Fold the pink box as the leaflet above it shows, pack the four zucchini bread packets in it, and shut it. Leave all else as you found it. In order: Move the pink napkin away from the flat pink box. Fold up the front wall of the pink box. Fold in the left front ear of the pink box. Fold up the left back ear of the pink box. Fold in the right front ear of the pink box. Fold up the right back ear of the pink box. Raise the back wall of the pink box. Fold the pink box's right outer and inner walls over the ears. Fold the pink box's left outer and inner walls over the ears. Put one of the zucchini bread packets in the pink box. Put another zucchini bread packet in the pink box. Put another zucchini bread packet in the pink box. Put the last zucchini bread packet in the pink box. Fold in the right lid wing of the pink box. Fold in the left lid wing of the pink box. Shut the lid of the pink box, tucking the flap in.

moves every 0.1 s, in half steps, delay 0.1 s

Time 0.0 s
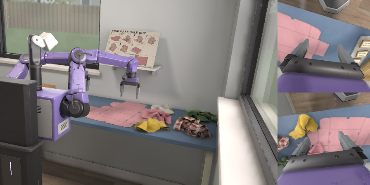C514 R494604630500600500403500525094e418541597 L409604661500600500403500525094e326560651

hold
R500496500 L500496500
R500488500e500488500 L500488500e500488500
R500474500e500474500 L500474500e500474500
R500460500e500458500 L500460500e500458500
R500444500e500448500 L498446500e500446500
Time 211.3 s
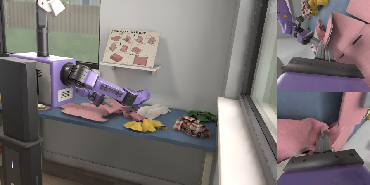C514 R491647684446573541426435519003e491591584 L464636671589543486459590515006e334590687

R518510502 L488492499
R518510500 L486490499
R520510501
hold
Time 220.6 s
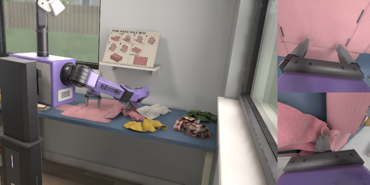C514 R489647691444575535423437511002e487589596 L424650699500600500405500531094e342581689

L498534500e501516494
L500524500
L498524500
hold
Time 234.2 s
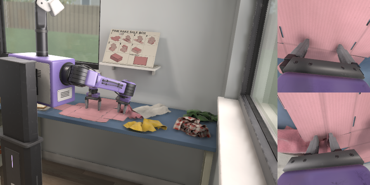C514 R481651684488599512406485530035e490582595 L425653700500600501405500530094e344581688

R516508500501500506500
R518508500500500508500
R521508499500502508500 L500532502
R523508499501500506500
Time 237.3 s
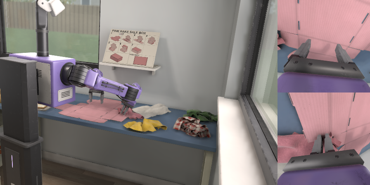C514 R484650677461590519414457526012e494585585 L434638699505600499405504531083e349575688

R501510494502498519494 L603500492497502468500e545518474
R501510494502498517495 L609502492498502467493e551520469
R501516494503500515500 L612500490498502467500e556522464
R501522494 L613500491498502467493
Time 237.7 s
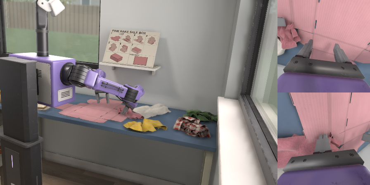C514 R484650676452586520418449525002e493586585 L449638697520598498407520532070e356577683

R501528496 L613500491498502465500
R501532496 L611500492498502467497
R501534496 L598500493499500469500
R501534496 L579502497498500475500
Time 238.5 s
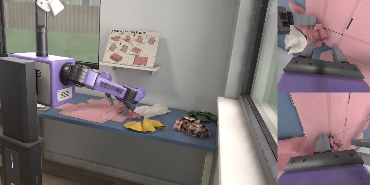C514 R484651676449583522420445524002e493587585 L471637695543590495415542533060e369579674

hold
hold
hold
hold
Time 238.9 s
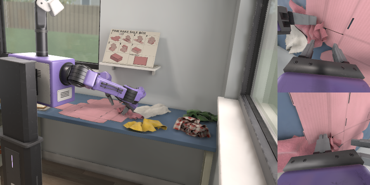C514 R484651676449583522420445524002e493587585 L471637695543590496415542533060e368579674

hold
hold
L507506506
L508508508
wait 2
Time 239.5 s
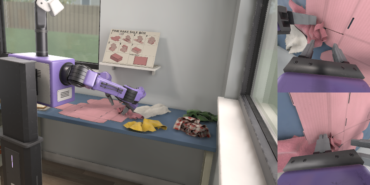C514 R484651676449584522420445524002e493587585 L472637695543590496416542533060e369579673

hold
hold
hold
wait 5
L503508497500502500490
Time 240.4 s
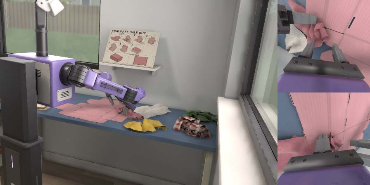C514 R484651676449583522420445524002e493587585 L472638696543590496415542533060e369579673

L499510487500504498471e483516510
L494514476503506497500
L489518469504508493480
L485518461506510491500
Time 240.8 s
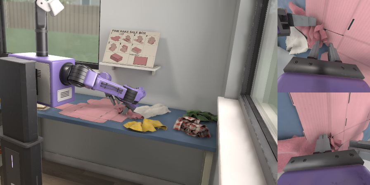C514 R484651676449583522420445524002e493587585 L471638693544590496417543535016e366581675

L484522457504510491489
L488526458504510493500
L493532461502508492500
L501542469499506494500
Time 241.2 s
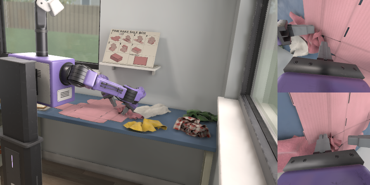C514 R484651676449584522420445524002e493587585 L469641687548587496421546540000e359584679

L508550477498504493500e494532490
L510552486e499530485
L511548490e502526484
R501530496495500497500 L509542496499500498500e505522487
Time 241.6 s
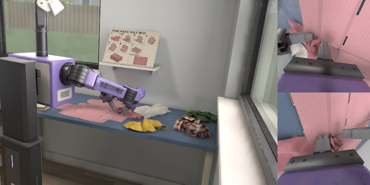C514 R484651676449583522420445524002e493587585 L469648683551586495423549542000e359588678

R501526496495502497510 L506536499
R501520496495506497507 L506530501
R505512495495508497504 L503528503
R503504495497510497500
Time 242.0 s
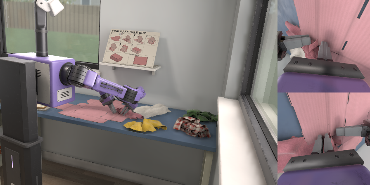C514 R484651676450584522420446526007e493587585 L469651682553585494424550541000e359590677

R508500492497510497500
R506498483
R507498473498506500500
R506500460
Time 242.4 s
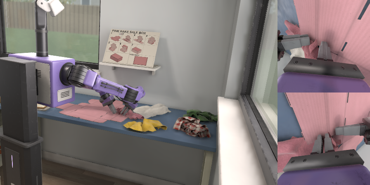C514 R484650675452585523421447530012e495586581 L470652682553585494424551541000e359590677

R505500456
R503500453
R503502453
R503506462e506498460
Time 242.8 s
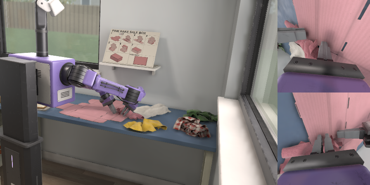C514 R484649668452585524421447531012e497584574 L470652682553585494424550541000e359590677

R503514472
R502522484
R502530492
R503532497
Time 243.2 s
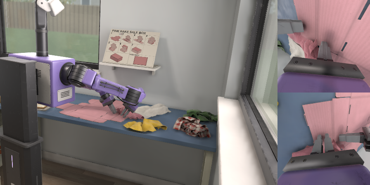C514 R484650664452584524421447531012e497584571 L470652682553585494424550541000e359590676

R503534497
hold
hold
R502530499
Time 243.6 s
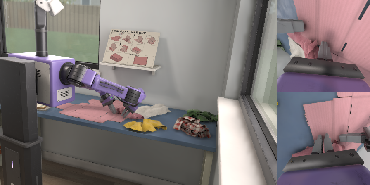C514 R484651664452584525421446530011e497585571 L469651681553584494424551541000e359590676

hold
R507506506500500502500 L514500503498500500510
R507506506 L512496503498500500505
hold
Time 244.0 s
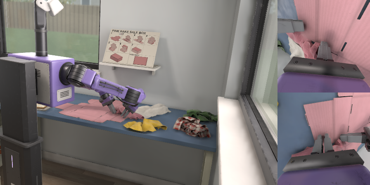C514 R484651664452584525421446530011e497584571 L469650681553584493424551541009e359590677

hold
hold
hold
hold
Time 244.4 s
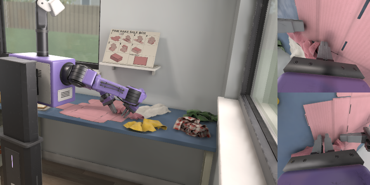C514 R485650664452584525422446530012e497584571 L470651682553585493424551541000e359590677

hold
L494496501501500502500
L484486498501500504500
L470472497502500511500
L457460498503500515521
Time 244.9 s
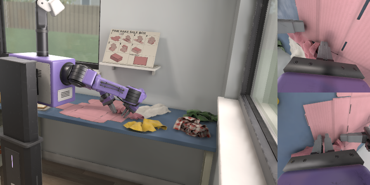C514 R485651664451584525422446530011e497584571 L469650682552585494424550541000e358588678

L436464509504500526500e472468530
L415472520504500534540e470466532
L393484536504498544529e468464531
L378492546504496550538e466460531
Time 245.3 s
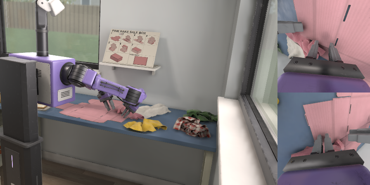C514 R485651664451584525422446530012e497584571 L459644683541591495418539542050e353583683

L368496552505496555500e468460529
L366498554507496555516e469462525
L374508552506498551500e468468521
L387518549504498542500e469480517
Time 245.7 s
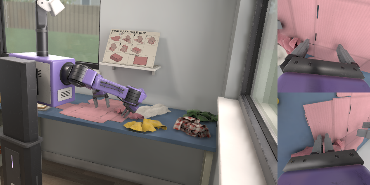C514 R485651664452584525422446530012e497584571 L440644690516599499410515541094e348578687

L412536538501498529500e470496511
R500508500499500498500 L435548530e476514506
R500504500497502495500 L460550519
R500496500497502489500 L479546511
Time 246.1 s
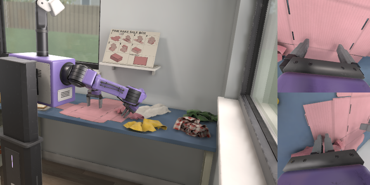C514 R485650664452584525421446530012e497584571 L427648695502600500408501540094e344578689

R500484502492504482500 L490536506
R500468502492504475500 L497528503
R495456503489504470500
R493452504489504469500 L500514500
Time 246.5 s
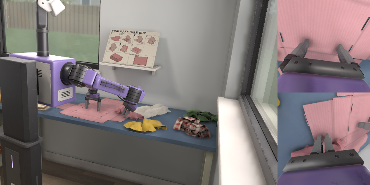C514 R485648664460589522418454534012e498581570 L425653696500600500408500540094e344579689

R490454506489502470500
R492454508491502471507e503482513
R492452508492502475500
R494450509493502478511
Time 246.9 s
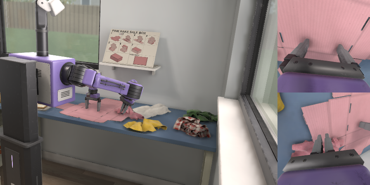C514 R484641665475595518412470537019e499577572 L425653696500600500408500540094e344579688

R495448511493502480500
R497450512493500480508
R500450516494500482500
R509454523496500483513
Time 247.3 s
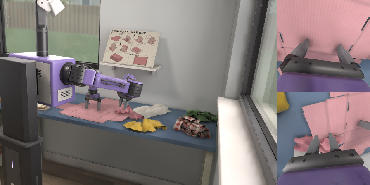C514 R483633666486598515410481538033e499574575 L425653696500600500408500540094e344579688

R522462536498502483500
R537468552500502484514e491492547
R546474563501502486500e487496552
R548478563503502488500e485500552
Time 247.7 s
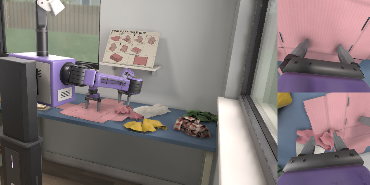C514 R486627671494599514409489539060e498572581 L425653696500600500408500540094e344579688

R539484551502500490500
R527492533
R514498518501500496500
R508500510
